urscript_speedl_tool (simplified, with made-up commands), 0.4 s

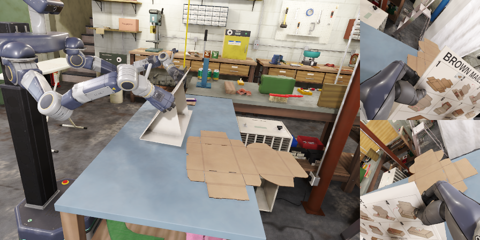R -27 301 930, 14 45 88, 89 33 -31, 0, tips 16 39 123, 20 53 125, 4 52 125, -12 50 121, -27 50 109. L 16 319 1309, -7 37 -93, -93 -35 -7, 0, tips 15 -38 124, 20 -52 125, 4 -50 125, -12 -50 121, -28 -51 109. Base. Camera 575, 3 38 92, 100 -7 0

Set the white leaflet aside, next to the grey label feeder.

right: speedl(in_tool([0.065, -0.003, -0.002, -0.03, -0.12, -0.10]), a=5)
right: rq_move(255)
right: set_thumb([0.000, 0.000, 0.000])
right: set_index([0.000, 0.000, 0.000])
right: set_middle([0.000, -0.004, -0.001])
right: set_ring([0.000, 0.000, 0.000])
right: set_little([0.000, 0.000, 0.000])
left: speedl(in_tool([-0.002, 0.001, -0.026, 0.03, 0.13, 0.04]), a=5)
left: rq_move(254)
left: set_thumb([0.000, 0.000, 0.000])
left: set_index([0.000, 0.000, 0.000])
left: set_middle([0.000, 0.000, 0.000])
left: set_ring([0.000, 0.000, 0.000])
left: set_little([0.000, 0.000, 0.000])
set_base([0.000, 0.000, 0.000])
